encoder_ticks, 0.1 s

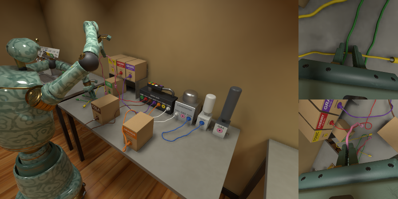R joints 148 35 -96 85 142 -105 125, 565 -161 453, 48 17 -86, -53 -73 -43, 5. L joints 104 27 -108 93 106 -64 19, 559 65 26, 13 -27 -95, -90 -44 0, 22. Torso joints 221. Base. Camera -90 -1056 732, 69 51 -51, 61 -79 4
3736,2445,955,3016,3666,850,3473,5,3235,2359,814,3111,3256,1325,2270,22,221,0,0,2048

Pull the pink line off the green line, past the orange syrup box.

3775,2429,942,3000,3661,855,3548,0,3271,2376,807,3139,3280,1323,2278,22,220,0,0,2048
